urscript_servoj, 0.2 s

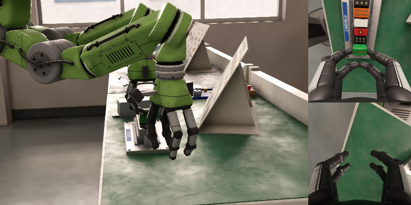R joints 49 -35 92 55 121 147 -25, 316 -471 109, 0 1 -100, -11 99 1, 52, tips 18 -34 147, 18 34 146, -18 34 147, -18 -33 146. L joints -52 2 69 39 54 -141 -92, 377 -178 107, 0 -1 -100, 95 -30 1, 28, tips 18 22 146, 18 -22 146, -18 -6 141, -18 6 141. Torso joints 693. Base. Camera -33 -1210 412, 38 89 -24, 92 -40 -3
servoj([0.8597, -0.6124, 1.6039, 0.9655, 2.1053, 2.5687, -0.4403]) # right
rq_move(150) # right
set_thumb([0.018, -0.034, 0.147]) # right
set_index([0.018, 0.034, 0.146]) # right
set_middle([-0.018, 0.034, 0.147]) # right
set_ring([-0.018, -0.033, 0.146]) # right
servoj([-0.9004, 0.0276, 1.2104, 0.6779, 0.9508, -2.4532, -1.5978]) # left
rq_move(199) # left
set_thumb([0.018, 0.022, 0.146]) # left
set_index([0.018, -0.022, 0.146]) # left
set_middle([-0.018, -0.006, 0.141]) # left
set_ring([-0.018, 0.006, 0.141]) # left
set_torso([0.693])
set_base([0.000, 0.000, 0.0000])

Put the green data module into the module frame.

set_index([0.018, 0.034, 0.147]) # right
set_ring([-0.018, -0.034, 0.146]) # right
servoj([-0.8994, 0.0216, 1.1935, 0.6945, 0.9376, -2.4306, -1.6146]) # left
rq_move(229) # left
set_thumb([0.018, 0.003, 0.139]) # left
set_index([0.018, 0.003, 0.136]) # left
set_middle([-0.018, 0.003, 0.137]) # left
set_ring([-0.018, -0.003, 0.137]) # left
